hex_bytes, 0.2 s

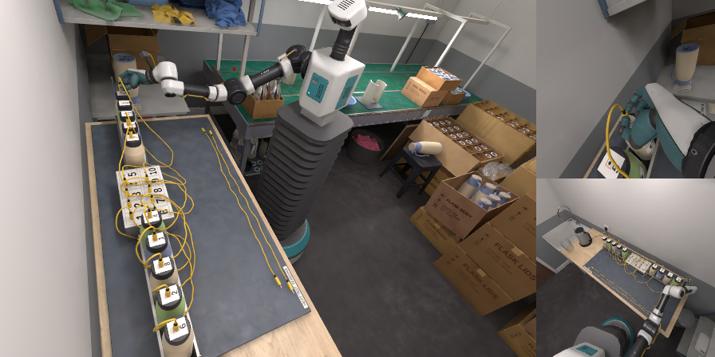R -501 645 1082, -64 57 -50, -62 0 79, 1, tips 17 36 106, 18 59 107, 7 45 62, -10 43 56, -22 42 51. Base. Camera 870, 15 68 71, 98 -21 0

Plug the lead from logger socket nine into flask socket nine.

800800800800800800FFF800800800800800800800800800800800800800800800800800800
